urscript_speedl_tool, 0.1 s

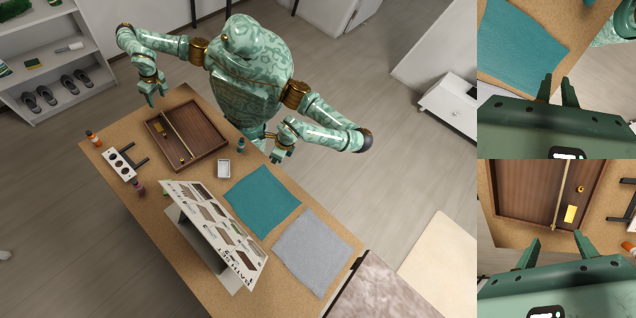R -283 784 685, 0 100 -1, -46 -1 -89, 66. L 228 787 420, 1 100 0, 47 -1 88, 20. Base. Camera 1745, 9 88 46, 100 -10 0

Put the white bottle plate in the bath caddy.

speedl(in_tool([0.000, 0.000, 0.000, 0.00, 0.00, 0.00]), a=5) # right
rq_move(102) # right
speedl(in_tool([0.000, 0.000, 0.000, 0.00, 0.00, 0.00]), a=5) # left
rq_move(209) # left
set_base([0.041, 0.141, 0.47])
